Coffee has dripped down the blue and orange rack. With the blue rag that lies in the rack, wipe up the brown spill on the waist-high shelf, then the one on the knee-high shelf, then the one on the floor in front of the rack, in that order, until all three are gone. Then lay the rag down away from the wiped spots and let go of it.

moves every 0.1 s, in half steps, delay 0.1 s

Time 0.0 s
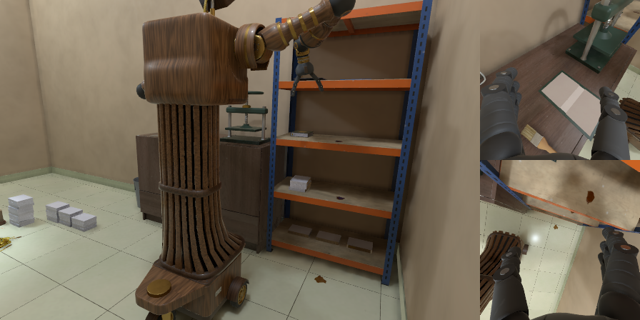C512 R589488623523595519597479489126t500425645i523574647m500574647r477574647e595410530 L407522767583553518521502402126t500576645i523426647m500426647r477426647e356490670

hold
Ri500503499r500503499
Ri500511495r500511495
Ri500520489r500520489
Ri500519489r500519489
Ri500516489r500516489
Ri500511491r500511491
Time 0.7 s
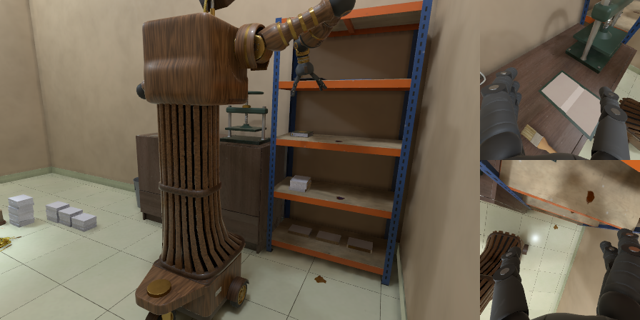C512 R589488623523595519597479489126t500425645i523593636m500574647r477593636e595410530 L407522767583553518521502402126t500576645i523426647m500426647r477426647e356490670

Ri500507494r500507494
hold
Rt500501500m500499500
R512490503503504499500t500509500m500491500
R533474512506510499500t500512500m500488500
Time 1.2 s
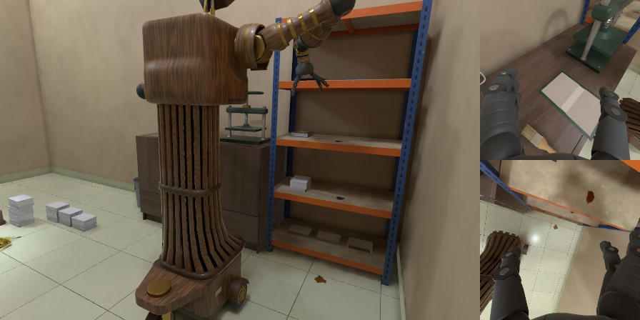C512 R589487623523595520597479489126t500425645i523602629m500572647r477602629e595410530 L407522767583553518521502402126t500576645i523426647m500426647r477426647e356490670

R553458518510516499500t500511500m500489500
R563446520513520499500t500509499m500490499
R569440519514522500500t500507499m500489499
R573436517516522498500t500506500m500489500
R573436517517522499500t500507500m500489500
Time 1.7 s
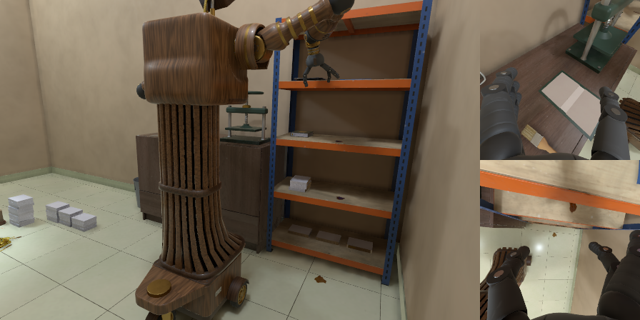C512 R606474628527593526594481470095t500441645i523602629m500553646r477602629e593408528 L407522767583553518521502402126t500576645i523426647m500426647r477426647e356490670

R574438515517522499500t500507500m500494500
R577444515518522498500t500508500m500496500
R580450517518522498500t500509500
R585460523518522498500t500501500m500493500
R588472527518522495500t500510500i500497503m500478497r500497503
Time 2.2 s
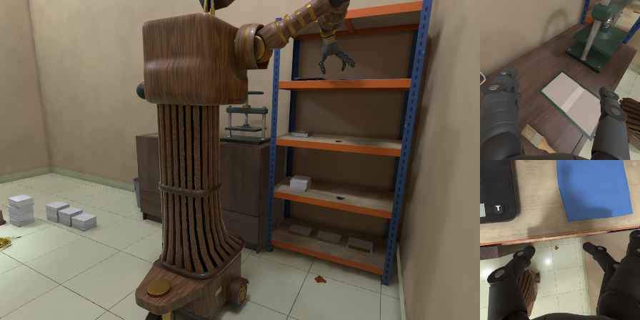C512 R628458633534588534585488448077t500450645i523602629m500545647r477602629e590404529 L407522767583553519521502402126t500576645i523426647m500426647r477426647e356490670

R588478527518522495500t500503500i500501500m500501500r500501500
R588480527519520496500t500501500m500505501
R577484525518518495500t500500499m500511501
R562488519512516496500
R538492511508510496500t500501500
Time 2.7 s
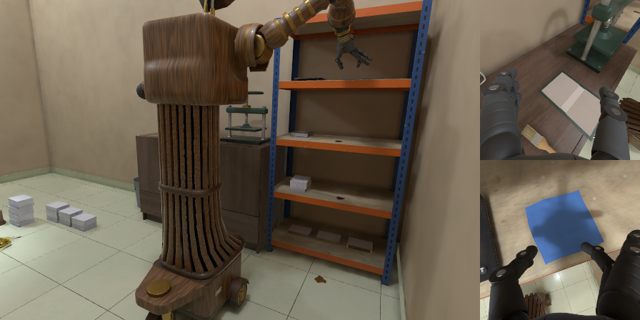C512 R651453641544580540573495431071t500453645i523601630m500542647r477601630e589396539 L407522767583553519521502402126t500576645i523426647m500426647r477426647e356490670

R513496506504504498500
hold
Ri500502498r500502498
R499500497
R507510504
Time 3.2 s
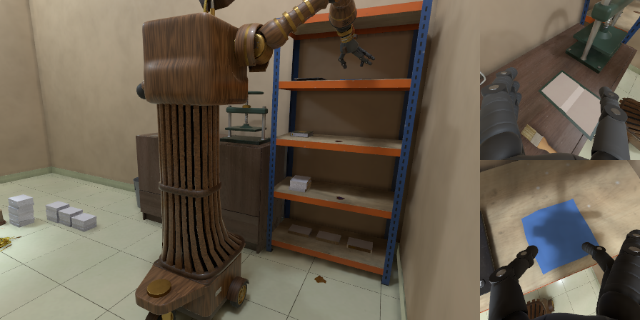C512 R655452642546579541570496429072t500454645i523601631m500544647r477601631e589394542 L407522767583553518521502402126t500576645i523426647m500426647r477426647e356490670

R517524518
R528538530502502501500
R536546536502504501500 L500500500
R531546533
R523538523
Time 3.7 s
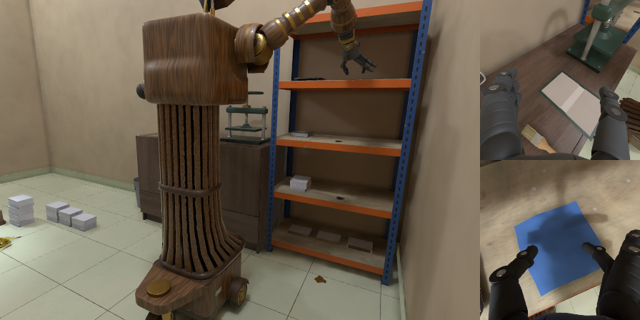C512 R662462650546579540569497428072t500454645i523601631m500544647r477601631e591393556 L407523767583553519521502402126t500576645i523426647m500426647r477426647e356490670

R516532513503500499500
R509530508
R506520506
hold
R502508501
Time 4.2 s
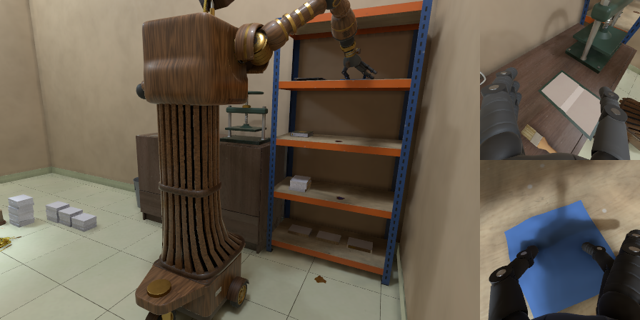C512 R664468652546578542569498428072t500454645i523601631m500544647r477601631e592395560 L407522766583553519521502402126t500576645i523426647m500426647r477426647e356490670

hold
Ri500502498m500499500r500502498
Rt500504500m500495500
hold
Rt500505500m500495500
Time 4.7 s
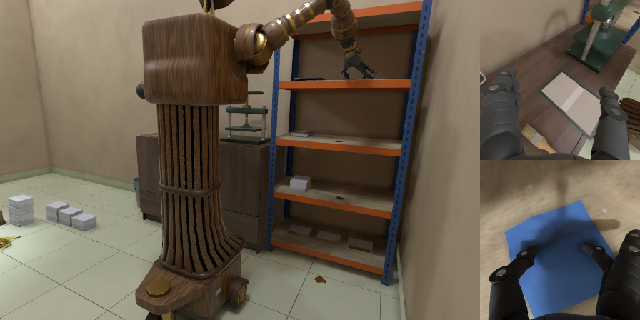C512 R664468652546578542569498428069t500455645i523601631m500542647r477601631e593395560 L407522766583553519521502402126t500576645i523426647m500426647r477426647e356490670

Rt500505500m500495500
Rt500505500m500495500
Rt500505500m500495500
Rt500505500m500495500
Rt500505500m500495500
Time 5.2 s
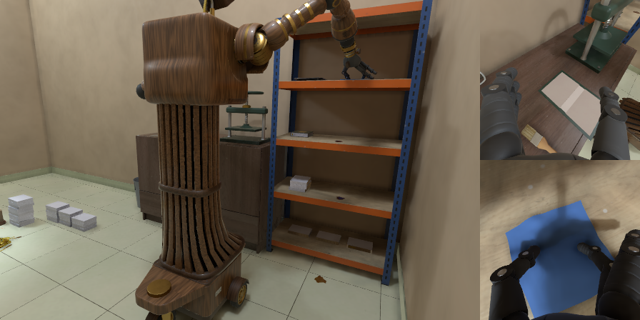C512 R664468652546578542569498428060t500458645i523600631m500536647r477600631e593395560 L407522767583553518521502402126t500576645i523426647m500426647r477426647e356490670

Rt500501500m500495500
Rm500495500
R501508498t500499500m500495500
Rm500495500
R500508500497500501500m500495500
